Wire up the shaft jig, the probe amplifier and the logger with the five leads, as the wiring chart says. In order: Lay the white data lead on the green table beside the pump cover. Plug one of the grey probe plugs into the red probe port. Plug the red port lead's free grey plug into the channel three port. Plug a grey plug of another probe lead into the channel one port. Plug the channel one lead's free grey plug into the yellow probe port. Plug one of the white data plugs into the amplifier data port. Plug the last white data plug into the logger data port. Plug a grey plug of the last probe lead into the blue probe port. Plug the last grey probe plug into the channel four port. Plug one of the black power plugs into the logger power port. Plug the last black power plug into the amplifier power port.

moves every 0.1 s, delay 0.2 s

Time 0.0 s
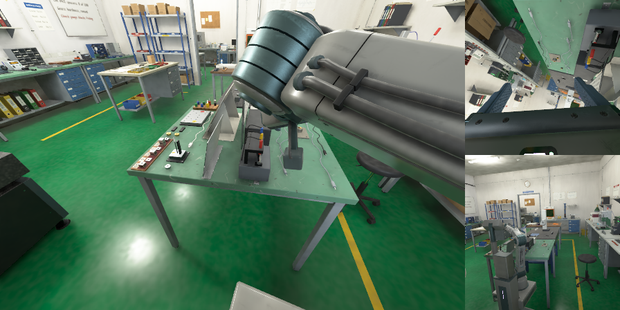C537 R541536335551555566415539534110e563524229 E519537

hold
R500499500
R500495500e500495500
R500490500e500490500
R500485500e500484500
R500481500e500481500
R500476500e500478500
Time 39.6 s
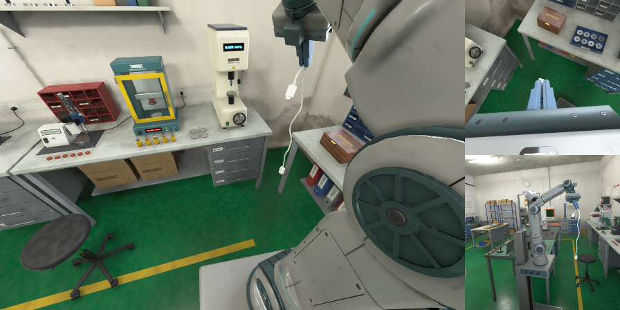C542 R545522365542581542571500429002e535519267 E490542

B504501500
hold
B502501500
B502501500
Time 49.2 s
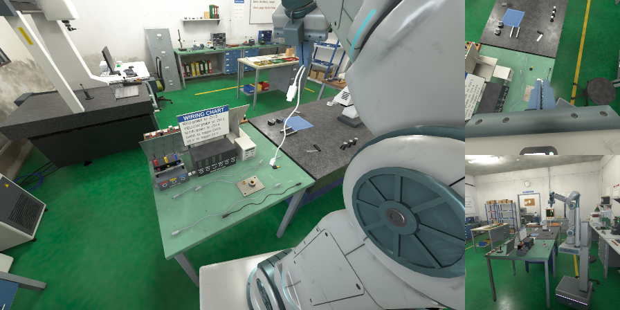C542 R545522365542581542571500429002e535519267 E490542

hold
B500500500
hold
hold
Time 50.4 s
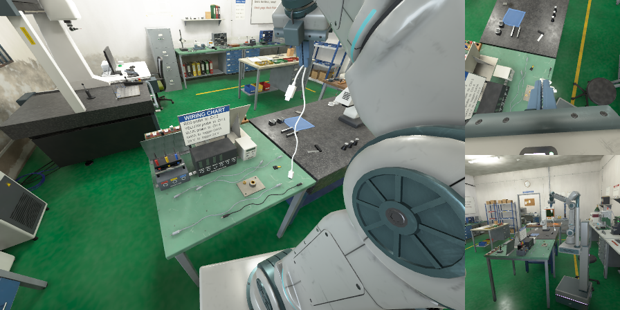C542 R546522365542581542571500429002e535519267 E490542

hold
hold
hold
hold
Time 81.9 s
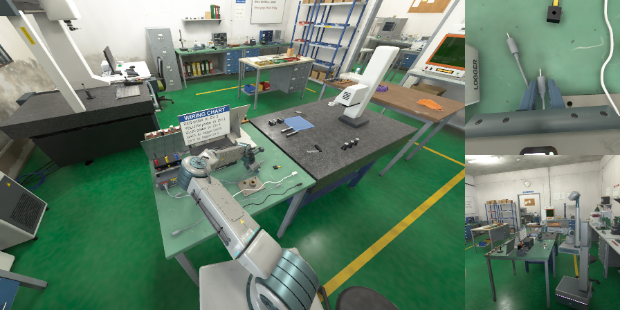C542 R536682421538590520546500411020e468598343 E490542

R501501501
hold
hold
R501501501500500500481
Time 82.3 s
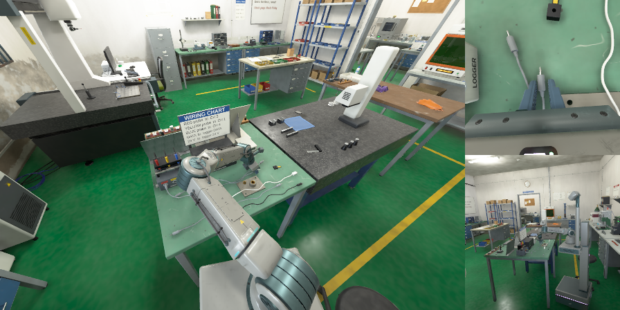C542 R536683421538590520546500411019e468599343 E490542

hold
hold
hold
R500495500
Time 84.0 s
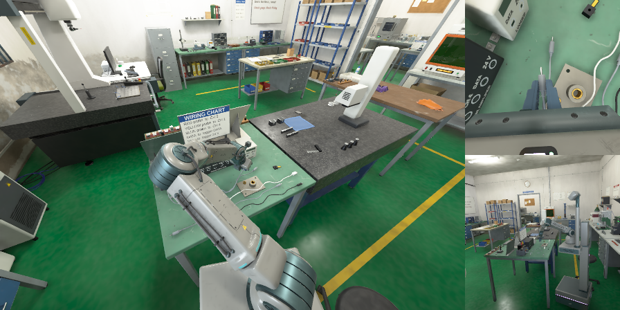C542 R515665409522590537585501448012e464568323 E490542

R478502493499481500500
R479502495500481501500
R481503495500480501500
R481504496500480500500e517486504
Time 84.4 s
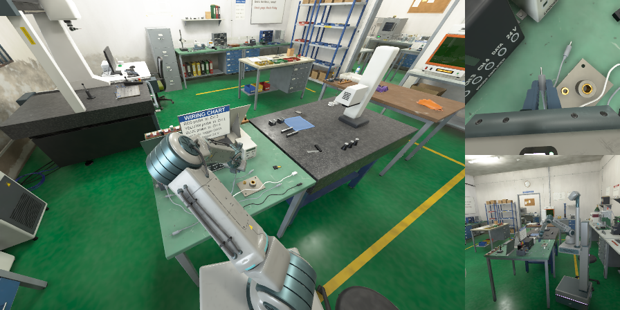C542 R507665406512590541595500470012e469559319 E490542

R481505498500480500500e512493504
R480506499500480500500
R480507500500480500500
R478507502500481500500
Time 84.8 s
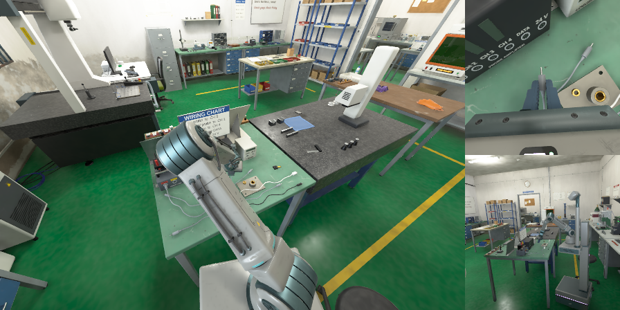C542 R497667404499590543600501500012e476553320 E490542

R474509506500481500500
R472512511500482500500
R474513513500484501500
R478511511500487501500
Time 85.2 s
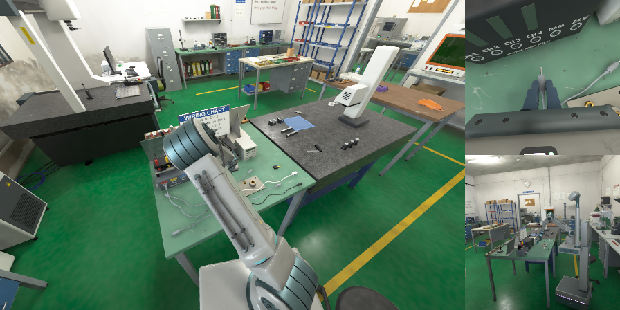C542 R490669405489590542597501524012e478553323 E490542

R486507507500491500500
R493503504
hold
hold
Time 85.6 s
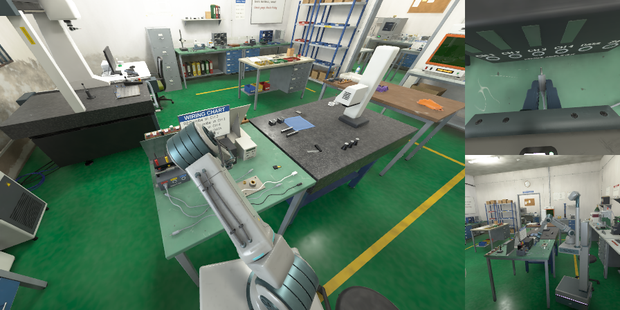C542 R479674409479590539589501545012e477558328 E490542

hold
R498500505
R495501509
R494501511
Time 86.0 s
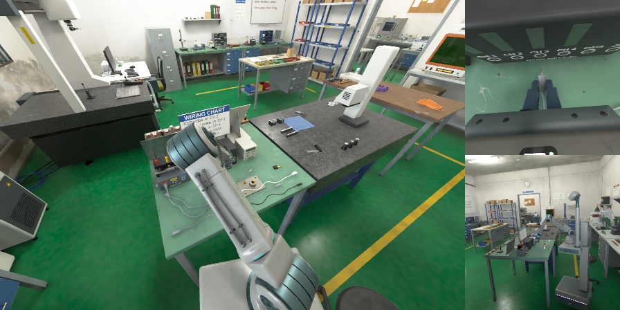C542 R479674410479590539589501546012e477559328 E490542

R495500510e495507503
R497500508e495507502
R496500508
R495500509
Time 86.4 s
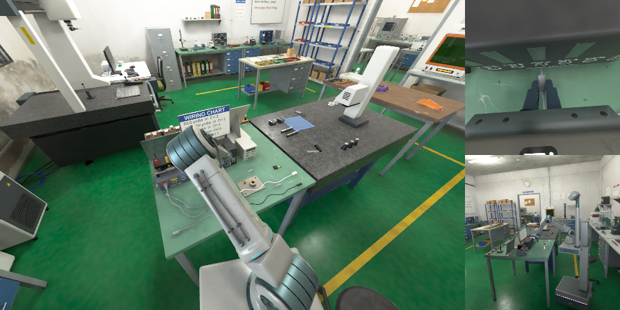C542 R477674414479590539589501545012e475561329 E490542

R494499511
R494500511
R493500512
R494500510502500502500
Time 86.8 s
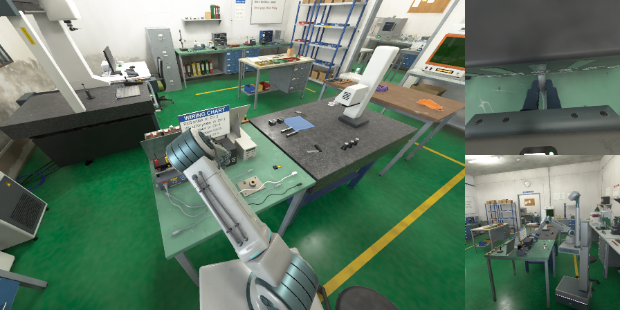C542 R475674417480590538589501545012e474564331 E490542

R495501509504500503500
R495501509505500502500
hold
hold
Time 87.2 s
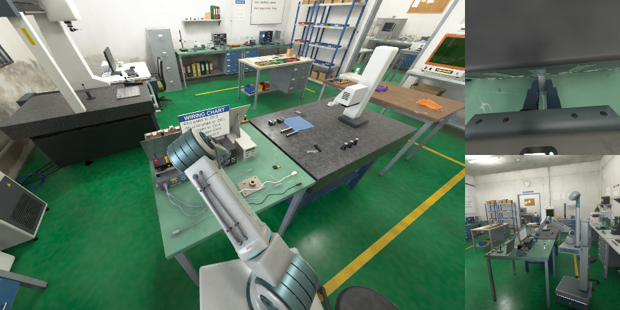C542 R475674419479590538589502545012e474565332 E490542

R498500503501500501500
R501499498499500500500
R501499497
R501499497
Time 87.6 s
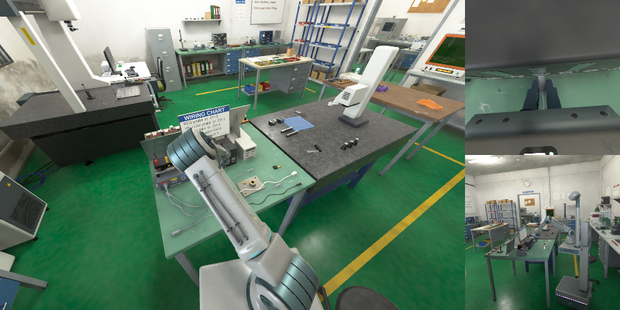C542 R475674418479589539589501545012e475564331 E490542

hold
hold
R501499497499500500511
hold
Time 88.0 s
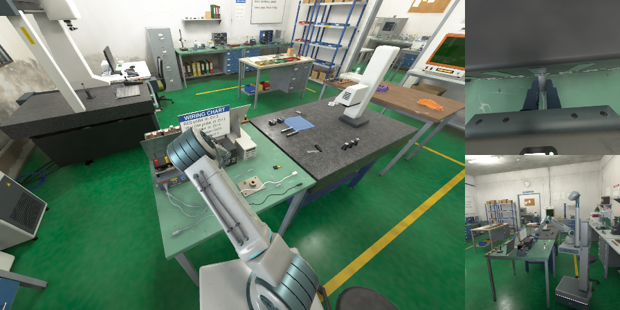C542 R475674417479590539589501545012e475563330 E490542

hold
hold
R502495499500501500500
R504484495500504500500
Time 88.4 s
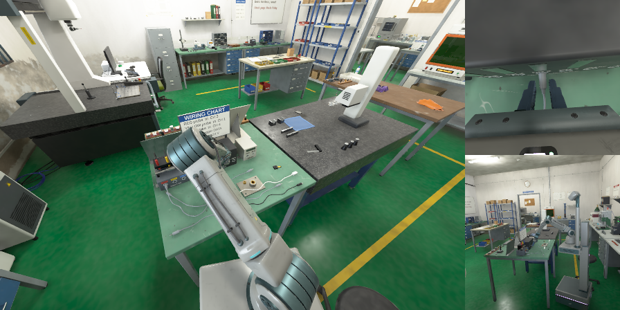C542 R475674417479590538589501545023e475563331 E490542

R509477492500508500500
R514477489500513500500
R520482488500517500500
R523487488500520500500e492491481
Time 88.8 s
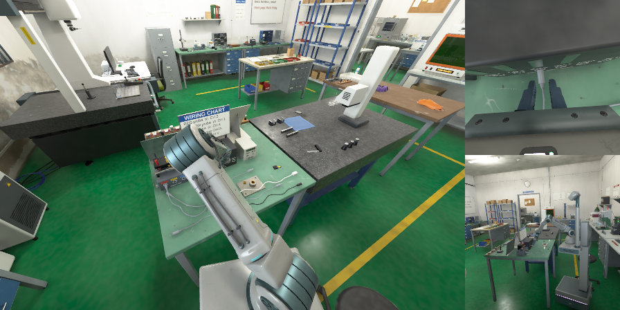C542 R477669415481590539592502540023e475559327 E490542

R526491490500520500504e491496485
R530494494500520499500
R530497499500520499500
R525499502500520500500
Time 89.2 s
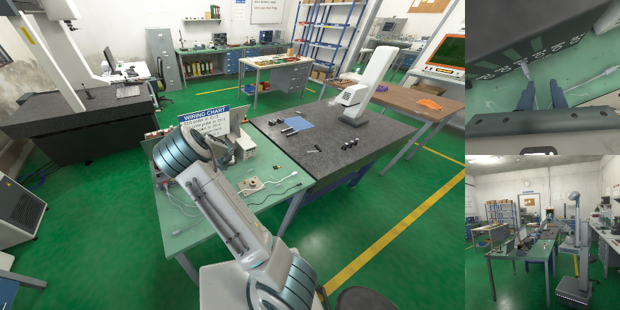C542 R487663410493590543599502512027e473555320 E490542

R520500504500520500500
R518501505500519500500
R520502506500519499500
R521503507500520499500
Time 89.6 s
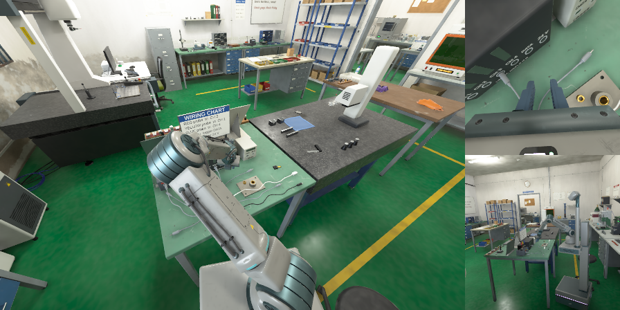C542 R497663411506590543599501484027e469558319 E490542

R521503508500520500500
R521504509500520500500e487529509
R523504509500520500500e489530511
R523505509500520500500
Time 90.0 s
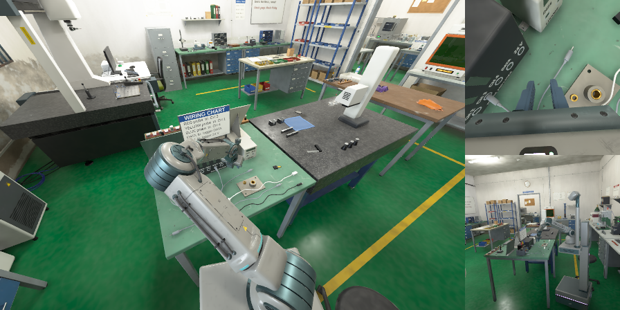C542 R506664414517590539591501458027e463568321 E490542

R523504509500520500500
R523504509500520500500
R522504509500519500500
R520504508500518500500
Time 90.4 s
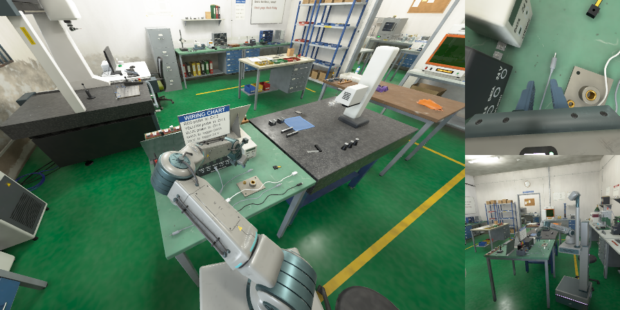C542 R515666418528591532575500434027e460579326 E490542

R518504506500516500500
R514503505500513500500
R509501503500508500500
R504500502
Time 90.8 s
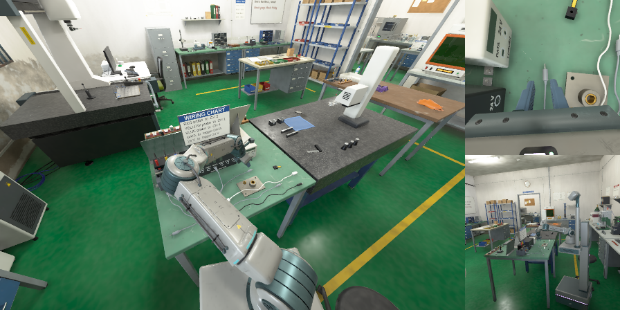C542 R522667421535591524557500418027e461588332 E490542

hold
hold
R502509500e499508502
R505518501
R507526501500499500500
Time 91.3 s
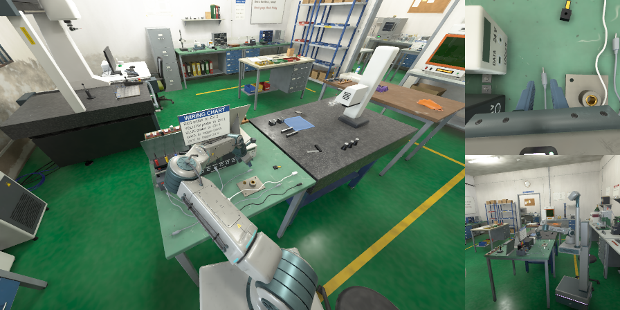C542 R524667421536591522553500415027e462590335 E490542

R506527501
R504526500
R502522500
R501515500
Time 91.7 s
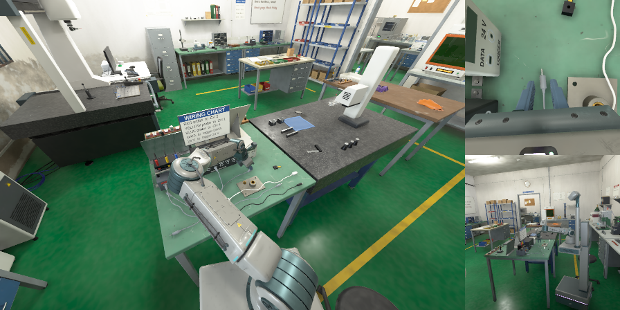C542 R526676422536591523554500416027e463595337 E490542

R500509500
hold
hold
hold
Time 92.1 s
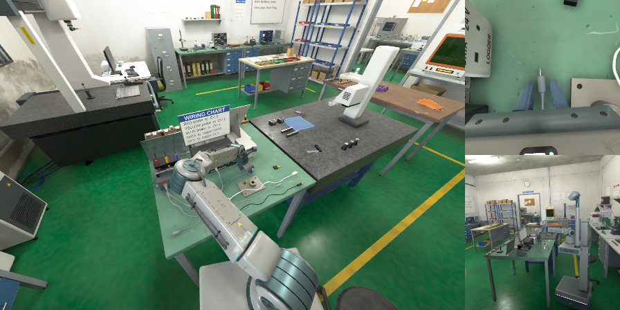C542 R527683422536591523554500416027e464598338 E490542

R500501500500500500474
hold
hold
hold
R501495500
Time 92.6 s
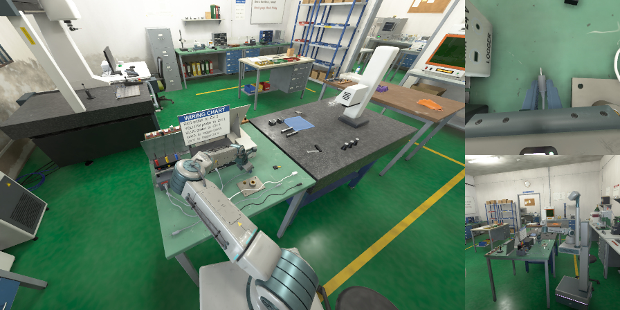C542 R527683422536591523554500416012e464598339 E490542

R503485500500499500500e499494497
R508471501
R514460501500498500500
R521453502500497500500
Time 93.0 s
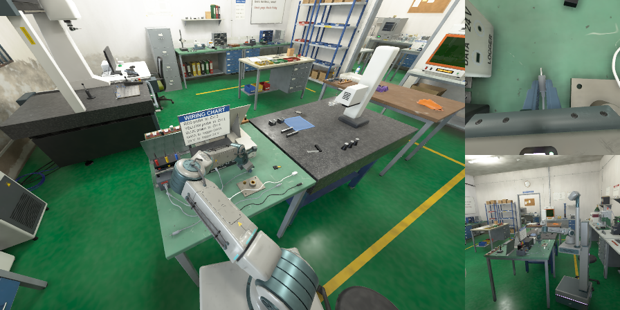C542 R527681422536591523554500416011e464597338 E490542

R526450502500497500500e514469502
R529449503500497499500e515471502
R530449503499497499500e518472503
R530449503500497500500e520472503
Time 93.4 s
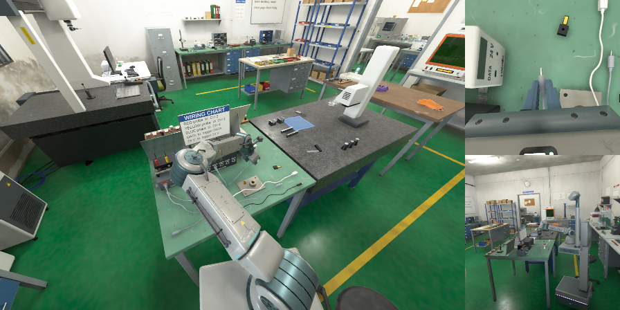C542 R534663423534591525558501418011e468585338 E490542

R531449503500497500500e521473503
R527450501500496500500e519473500
R520451498500495500500e516473495
R501463492500492500500
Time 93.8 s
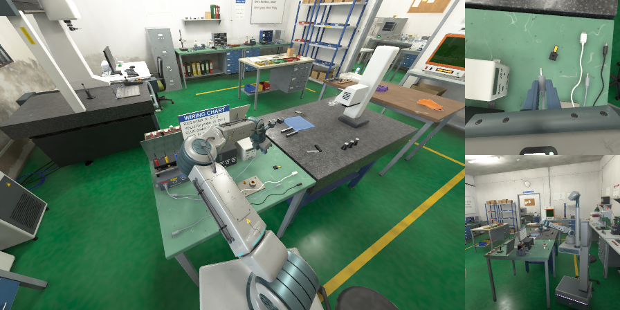C542 R546643424533590526561500421011e475574339 E490542

R477483485500487500500
R457502480500484499500
R449512477500484500500
R448516477500485500500e478488463
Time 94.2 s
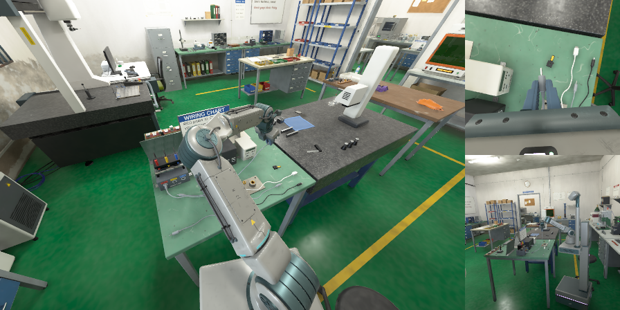C542 R547628421530591530570501429011e478563334 E490542

R448517478500485500500e480491465
R447519479500485500500e483492466
R447521479500485500500e488490469
R449523480499484501500e492490473
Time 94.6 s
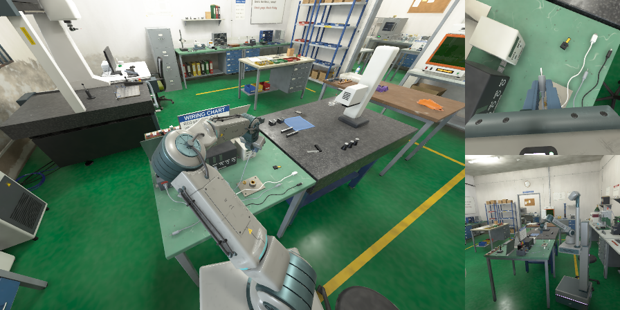C542 R527634412523590536584500446011e469558318 E490542

R451524482499482501500e497490478
R453526484500481501500e502490483
R455527486500480500500e505490489
R457528487500480500500e507490496
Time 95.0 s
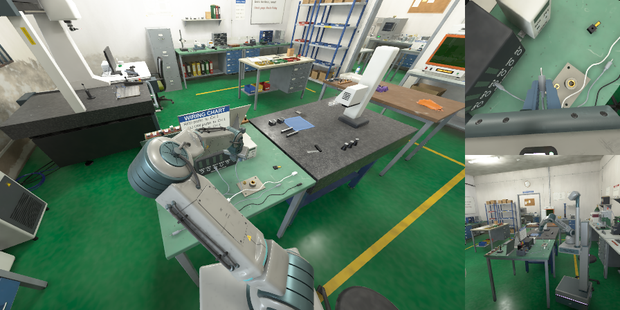C542 R509642405515590540593501463011e465554307 E490542

R459530489500480500500e509492503
R461532489500480501500e510494509
R461532490500480501500
R461529493500480500500
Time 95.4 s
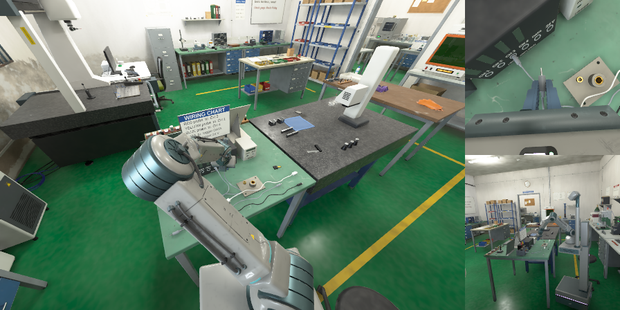C542 R488654398502590543600501493011e468551305 E490542

R463527498500480500500
R465523504500481500500e497513517
R468520510499482501500e494517516
R471515512500484500500e493518514
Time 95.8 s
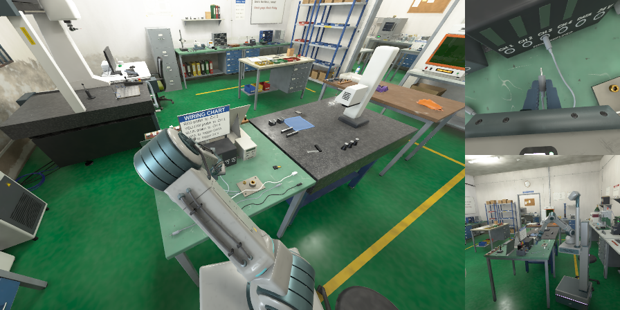C542 R473666396490590543598501521011e470551310 E490542

R477512512500487500500e496515513
R485507509500491500500e497510509
Re499505505
hold
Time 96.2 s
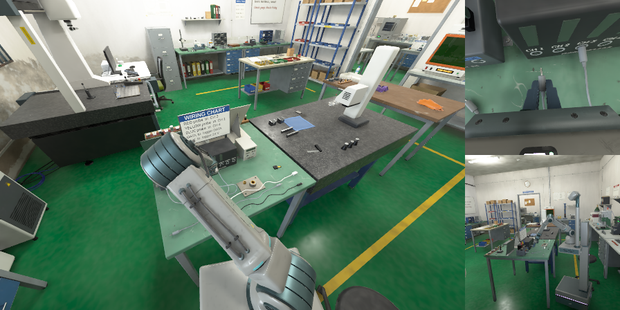C542 R461673400481590539591501542011e468557316 E490542

hold
hold
hold
R499500505
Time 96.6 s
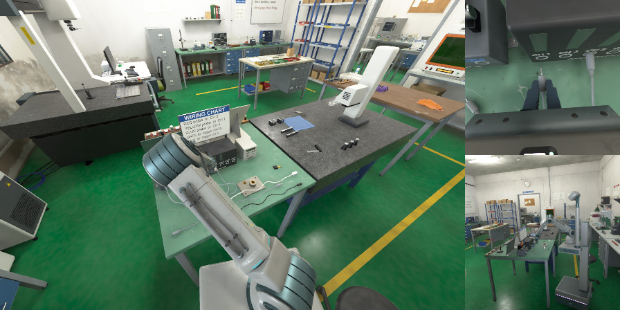C542 R459674401479590538589501546011e468559317 E490542

R497501510
R497502511
R497501509
R497500508
R495499508
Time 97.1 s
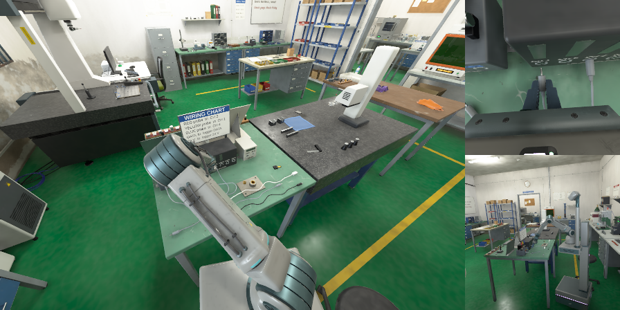C542 R458674404480590538589501545011e467561319 E490542

R495500509
R494499510
R494500511501500501500
R493500512
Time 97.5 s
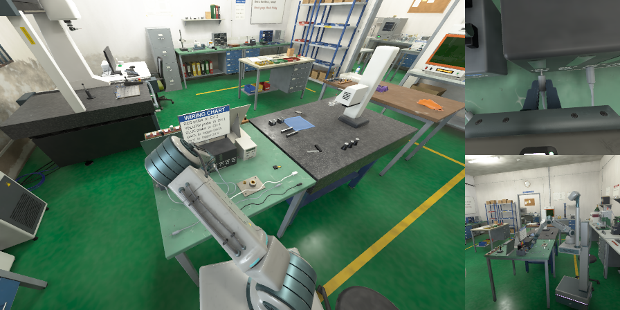C542 R457674407480590538589501545011e466563320 E490542

R495500509503500502500
R495500509505500502500
hold
hold
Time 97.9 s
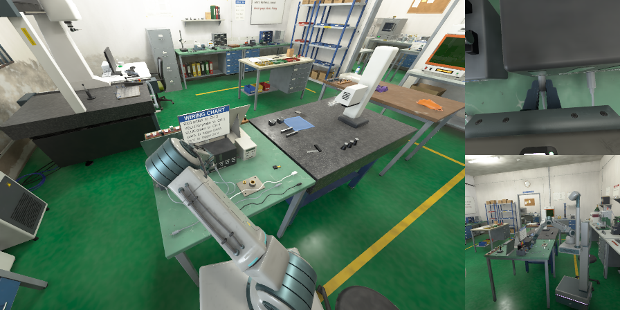C542 R456674409479590538589501545011e465564322 E490542

hold
R498499503501500501500
R501499498499500500500
R501499497
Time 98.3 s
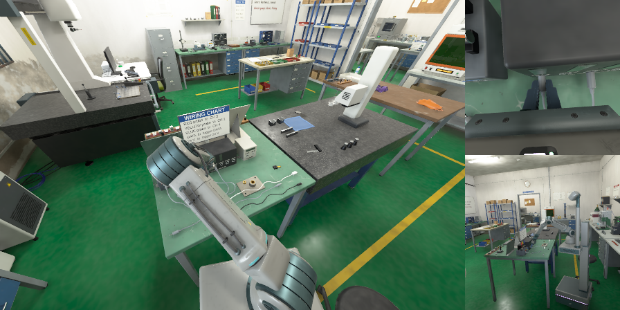C542 R456674409479590539589501545011e466564322 E490542

R501499497
hold
hold
R501499497500500500512
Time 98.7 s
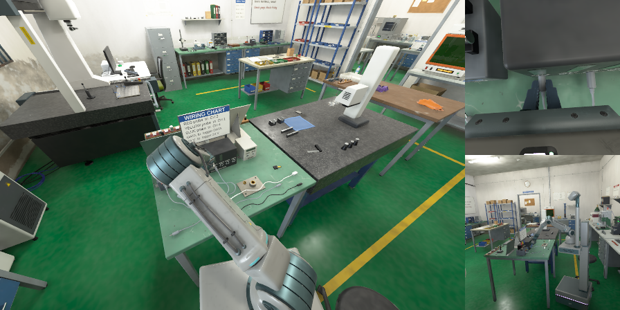C542 R456674408479590539589501545011e467563321 E490542

hold
R501499498
hold
R501495499
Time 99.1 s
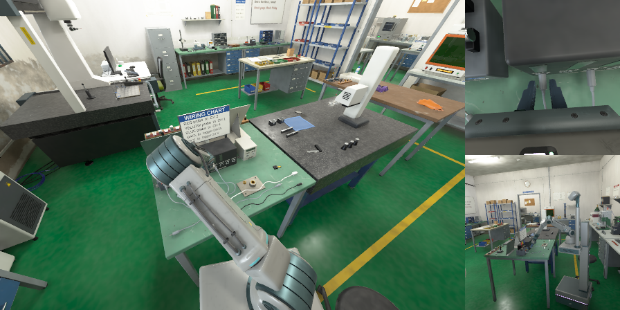C542 R456674408479590539589501545023e467562321 E490542

R502485495500498500500e500491491
R502477485500495500500e505481485
R501474472499490499500
R496477463499487499504
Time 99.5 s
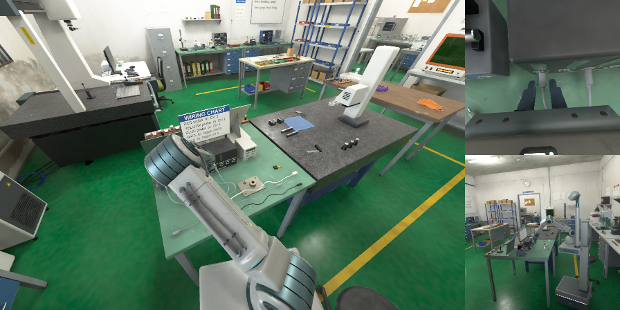C542 R457671406479590538588501547023e467561319 E490542

R487485459499485499500
R478494462500484499500
R474500469499482499500e501493487
R472504476499481499500e496499492
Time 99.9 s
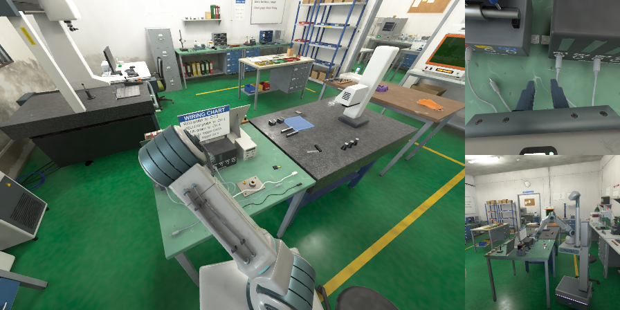C542 R454663392473590533579501562027e472550311 E490542

R468506478499481499500
R465507478499482499500
R465507478499483499500
R470507481500485499500
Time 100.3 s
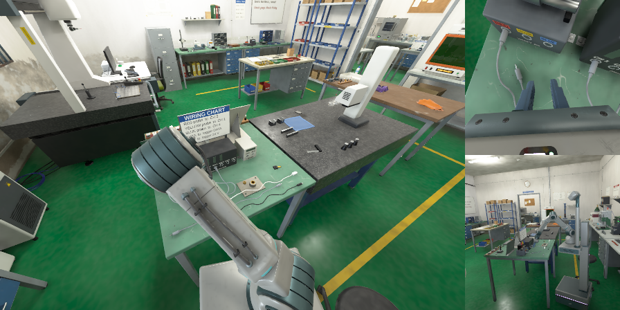C542 R442664381467591525560500580027e471548307 E490542

R477505486500488500500
R485503491500492500500e495504498
Re496503498
hold
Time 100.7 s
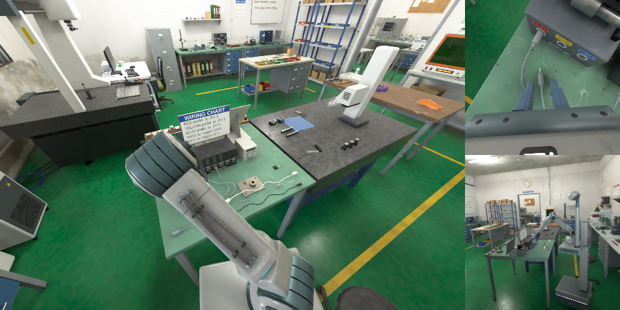C542 R431667374463591518543500590027e469550306 E490542

hold
hold
hold
R500508500
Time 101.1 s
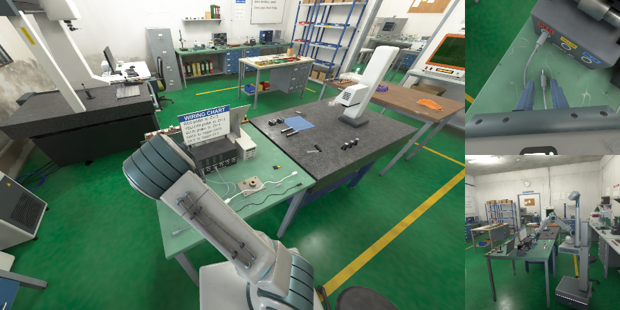C542 R430667374463591517542500591027e467551305 E490542

R499518501500501500500
R499526501
R499528501500501500500
R500526500e492516511
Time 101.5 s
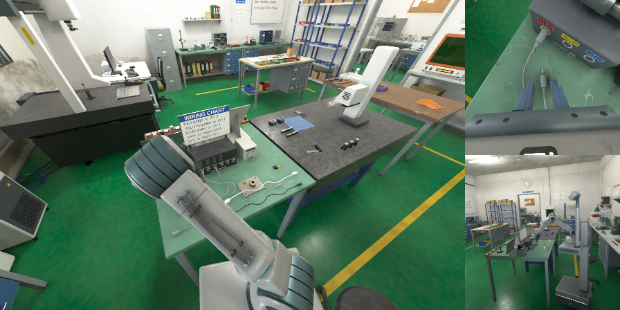C542 R429671374463591517543500590027e467552307 E490542

R501522500e492514508
R500515499
R500509500
hold
